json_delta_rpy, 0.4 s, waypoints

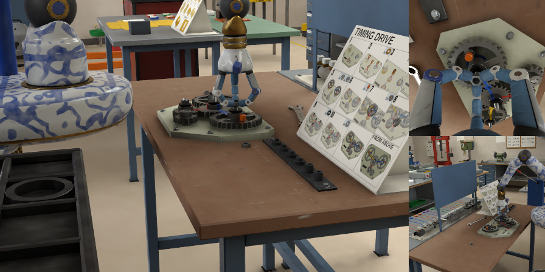R 492 54 67, 0 0 -100, -74 68 0, 14, tips 0 -17 132, 14 6 131, -12 7 130. Base. Camera 71 -1472 452, 21 94 -28, 97 -22 -3

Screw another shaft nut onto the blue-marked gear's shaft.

{"arm": {"position": {"x": 0.1, "y": 0.1, "z": 1.6}, "rotation": {"roll": 0.0, "pitch": 0.0, "yaw": -0.1}, "grip": 0.00, "thumb": {"thumb_x": 0.0, "thumb_y": 5.3, "thumb_z": -3.1}, "index": {"index_x": -6.7, "index_y": -3.8, "index_z": -3.7}, "middle": {"middle_x": 5.0, "middle_y": -3.0, "middle_z": -1.9}}}
